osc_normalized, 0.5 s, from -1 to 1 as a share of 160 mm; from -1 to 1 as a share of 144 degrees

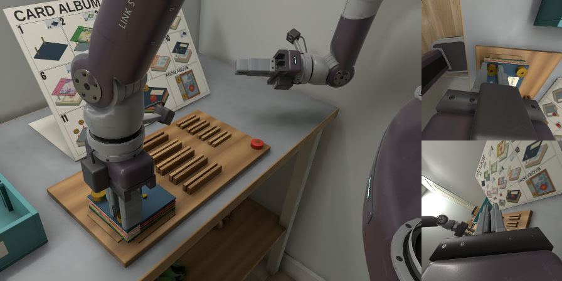R 463 -198 149, 82 57 0, 41 -59 -70, 8. L 449 206 60, 0 0 -100, 96 -28 0, 22. Base. Camera 190 455 450, 37 -72 -59, -87 -50 7

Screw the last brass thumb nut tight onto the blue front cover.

[0.000, 0.000, 0.000, 0.000, 0.000, 0.000, 0.81, -0.001, 0.002, -0.003, 0.002, 0.000, -0.440, 0.73, 0.000, 0.000, 0.000]
